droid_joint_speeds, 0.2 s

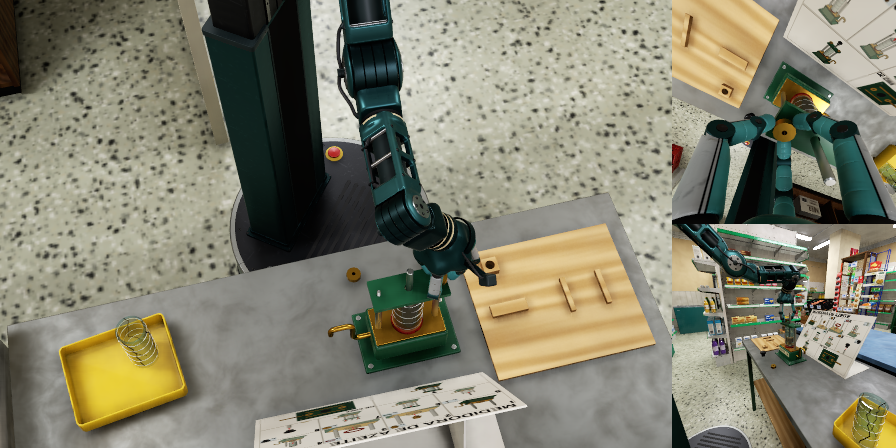R joints 56 38 56 40 -96 89, 414 -376 225, 0 -1 -100, -78 -63 1, 26, tips 0 -21 151, 18 11 152, -19 11 152. Torso joints 841. Base. Camera 599 -1050 1668, -23 42 -88, 90 42 -4

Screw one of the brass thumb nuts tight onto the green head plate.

[-0.08, 0.62, -1.25, -0.35, -0.51, -1.69, 0.83, 0.000, 0.000, 0.000, 0.000, 0.000, 0.000, 0.000, 0.000, 0.000, 0.000, 0.000, 0.000, 0.00]
